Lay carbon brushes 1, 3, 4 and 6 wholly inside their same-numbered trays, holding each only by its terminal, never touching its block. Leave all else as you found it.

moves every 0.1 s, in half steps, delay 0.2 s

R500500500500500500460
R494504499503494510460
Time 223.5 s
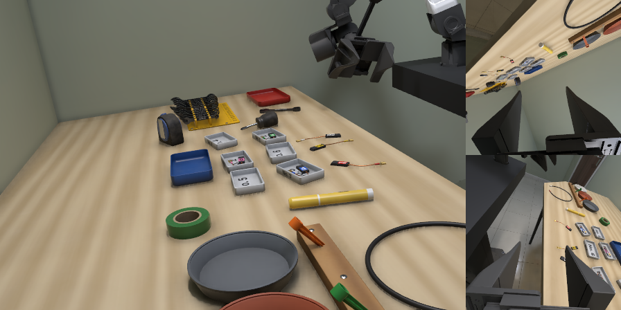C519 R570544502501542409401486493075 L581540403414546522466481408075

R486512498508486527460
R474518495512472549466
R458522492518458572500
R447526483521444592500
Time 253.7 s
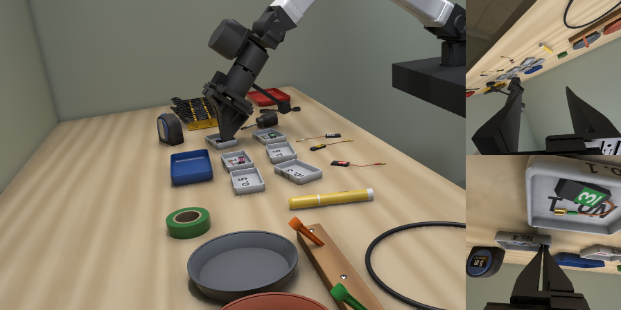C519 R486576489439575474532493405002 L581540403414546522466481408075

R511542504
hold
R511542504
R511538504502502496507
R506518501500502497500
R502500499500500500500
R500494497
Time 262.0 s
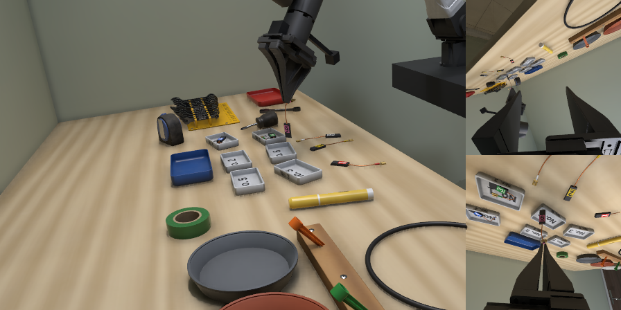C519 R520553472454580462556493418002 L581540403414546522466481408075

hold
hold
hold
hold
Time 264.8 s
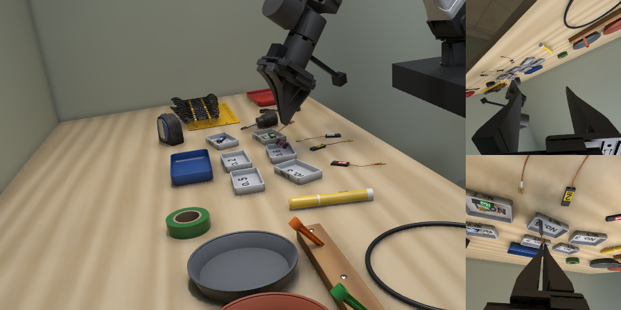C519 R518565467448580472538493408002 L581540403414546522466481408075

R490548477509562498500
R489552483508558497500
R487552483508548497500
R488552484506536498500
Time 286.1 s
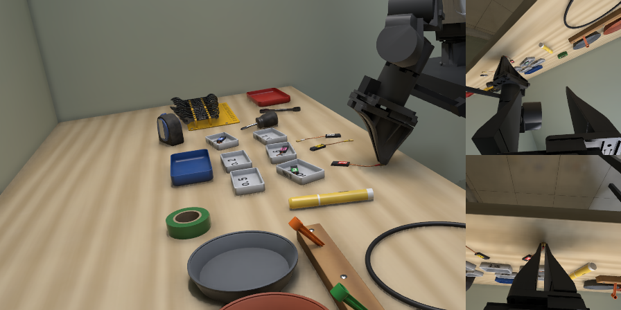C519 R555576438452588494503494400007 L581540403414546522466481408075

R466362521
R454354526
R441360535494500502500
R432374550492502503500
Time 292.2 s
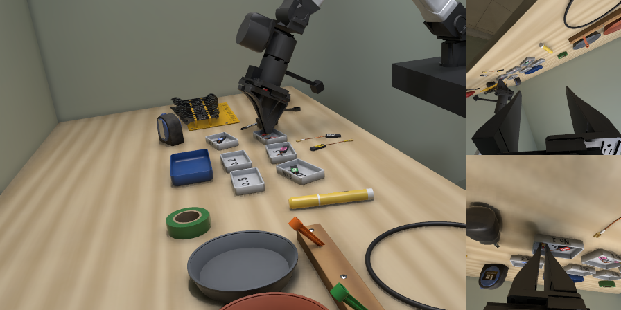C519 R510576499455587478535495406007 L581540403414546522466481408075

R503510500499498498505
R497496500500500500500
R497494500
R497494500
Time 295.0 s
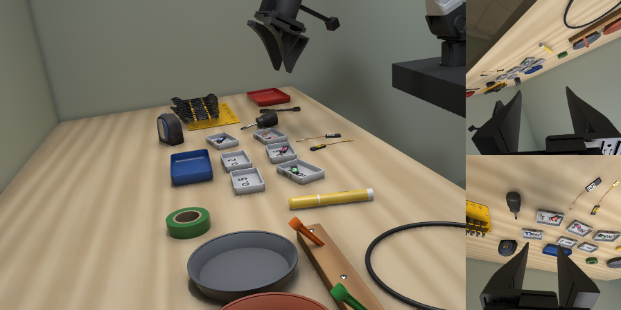C519 R523541503457588479535495406067 L581540403414546523466481408075

hold
hold
hold
hold
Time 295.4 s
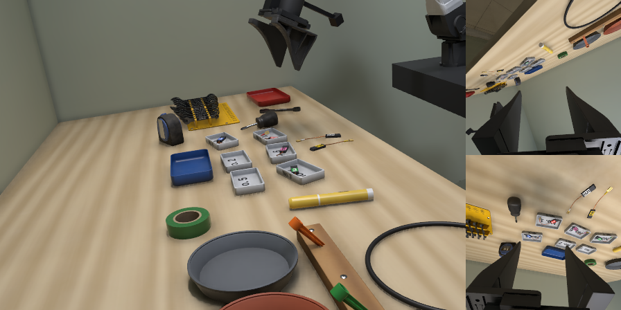C519 R524542503459589480534495406074 L581540403414546523466481408075

hold
hold
hold
hold
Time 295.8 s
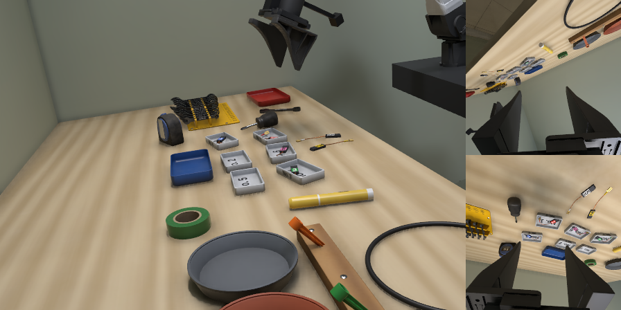C519 R524542503459589480534495406074 L581540403414546522466481408075

hold
hold
hold
hold
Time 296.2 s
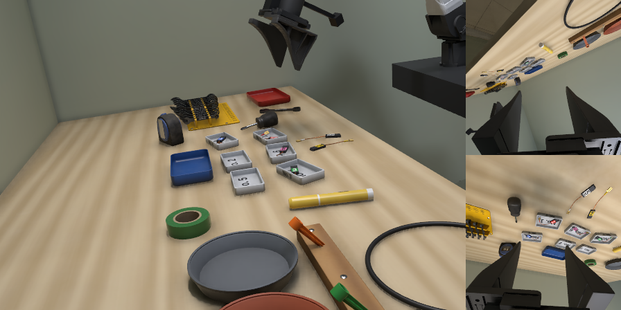C519 R525542503459589480534495406074 L581540403414546522466481408075

hold
hold
hold
hold
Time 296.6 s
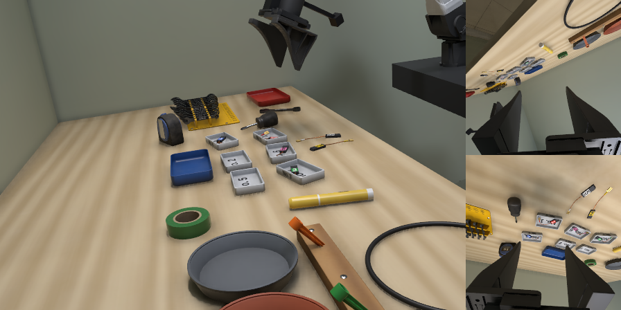C519 R525542503459589480534495406074 L581540403414546522466481408075

hold
hold
hold
hold
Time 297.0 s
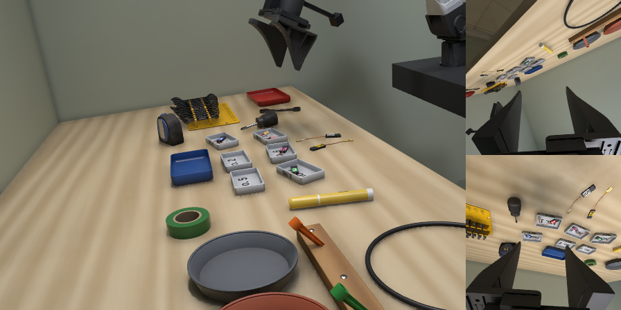C519 R525542503459589480534495406074 L581540403414546522466481408075

hold
hold
hold
hold
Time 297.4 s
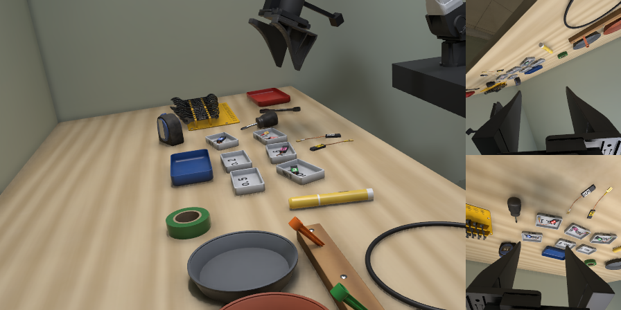C519 R525542504459589480534495406074 L581540403414546522466481408075

hold
hold
hold
hold
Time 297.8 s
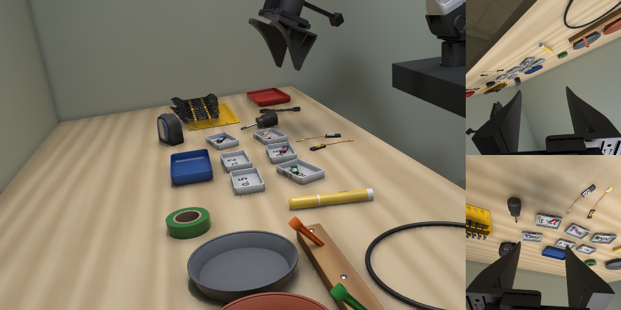C519 R525542504459589480534495406074 L581540403414546522466481408075

hold
hold
hold
hold
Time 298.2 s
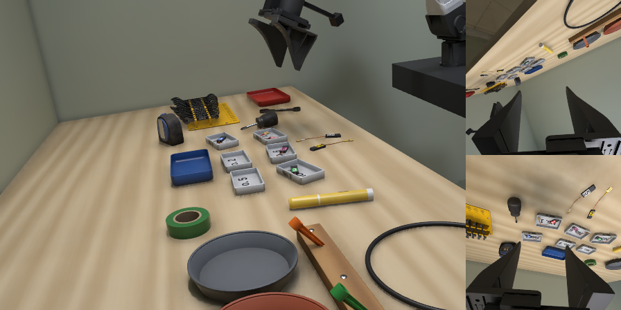C519 R525542504459589480534495406074 L581540403414546522466481408075

hold
hold
hold
hold
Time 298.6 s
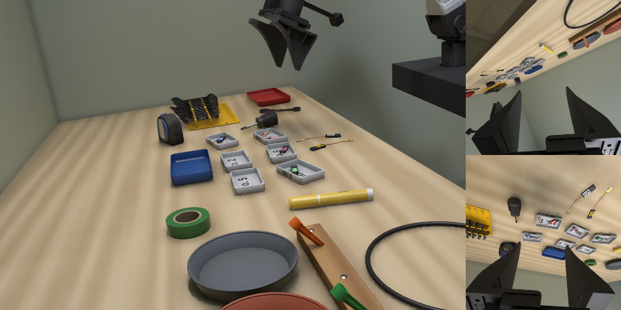C519 R525542504459589480534495406074 L581540403414546522466481408075

hold
hold
hold
hold
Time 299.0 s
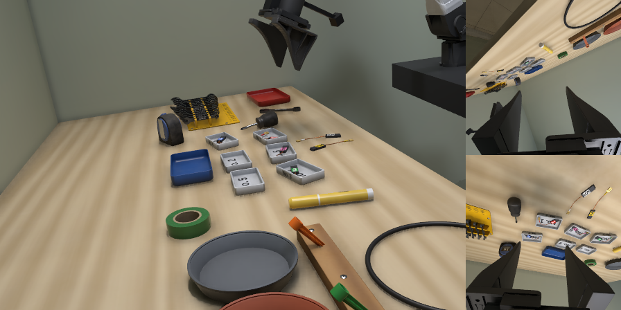C519 R525542504459589480534495406074 L581540403414546522466481408075

hold
hold
hold
hold
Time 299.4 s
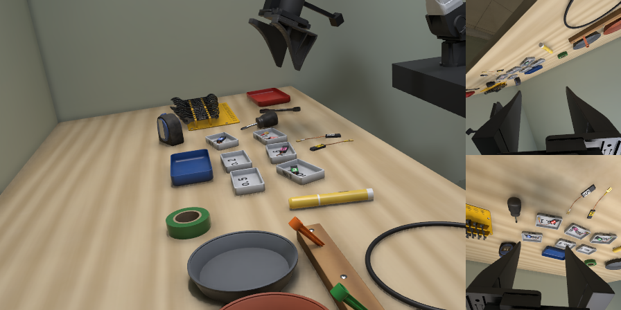C519 R525542504459589480534495406074 L581540403414546522466481408075

hold
hold
hold
hold
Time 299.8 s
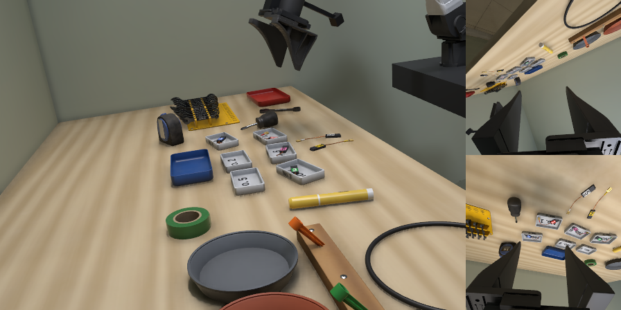C519 R525542504459589480534495406074 L581540403414546523466481408075

done
